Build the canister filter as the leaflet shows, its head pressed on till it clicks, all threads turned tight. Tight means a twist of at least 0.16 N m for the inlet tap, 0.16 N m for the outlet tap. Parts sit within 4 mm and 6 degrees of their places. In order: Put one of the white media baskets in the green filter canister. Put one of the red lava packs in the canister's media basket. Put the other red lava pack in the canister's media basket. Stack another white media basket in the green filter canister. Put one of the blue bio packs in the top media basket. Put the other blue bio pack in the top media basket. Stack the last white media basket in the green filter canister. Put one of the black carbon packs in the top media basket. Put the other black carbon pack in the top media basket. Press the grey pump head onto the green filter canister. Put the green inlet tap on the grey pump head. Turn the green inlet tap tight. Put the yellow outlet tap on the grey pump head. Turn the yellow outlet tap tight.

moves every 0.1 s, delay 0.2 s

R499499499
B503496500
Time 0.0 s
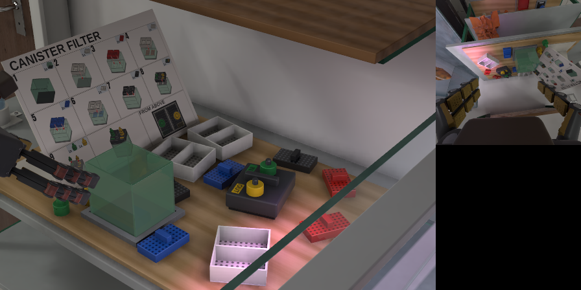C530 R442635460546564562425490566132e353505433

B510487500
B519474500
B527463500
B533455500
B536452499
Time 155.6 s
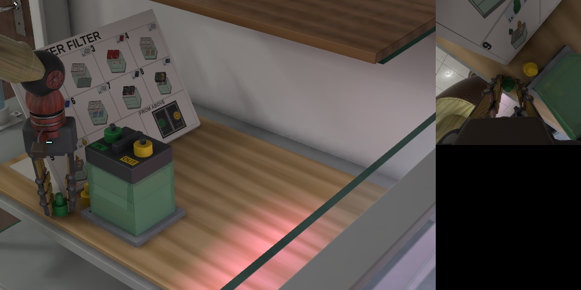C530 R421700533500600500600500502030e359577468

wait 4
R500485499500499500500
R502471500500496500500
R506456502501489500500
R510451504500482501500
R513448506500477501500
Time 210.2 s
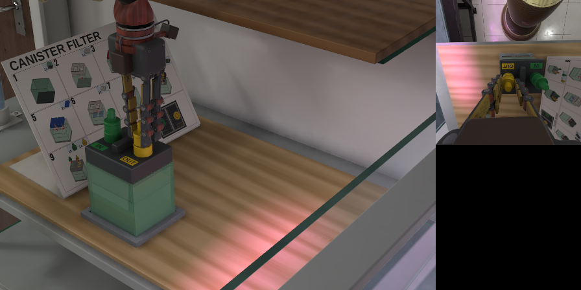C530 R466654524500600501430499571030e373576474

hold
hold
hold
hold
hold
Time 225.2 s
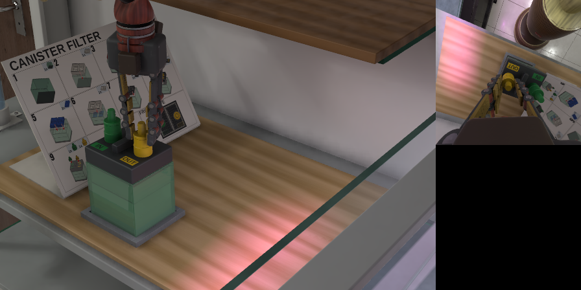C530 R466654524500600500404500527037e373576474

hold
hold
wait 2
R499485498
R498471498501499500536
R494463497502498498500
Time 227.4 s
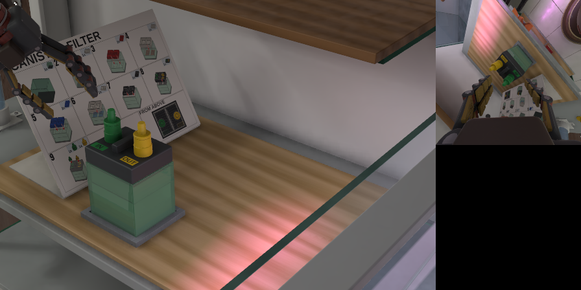C530 R436634516547583531414551494080e315586439

hold
R500499499
hold
hold
hold
hold
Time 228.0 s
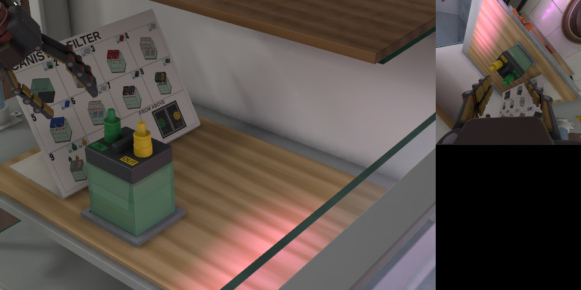C530 R436634516547583531414551494080e315586439

hold
hold
hold
hold
hold
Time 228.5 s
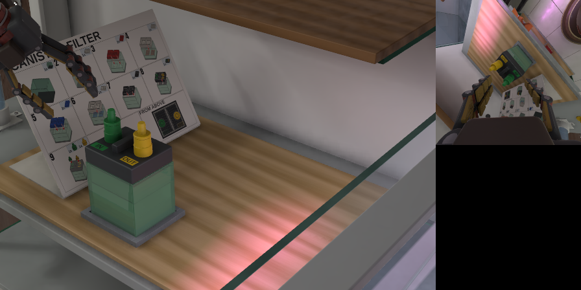C530 R436634516547583531414551494080e315586439

done
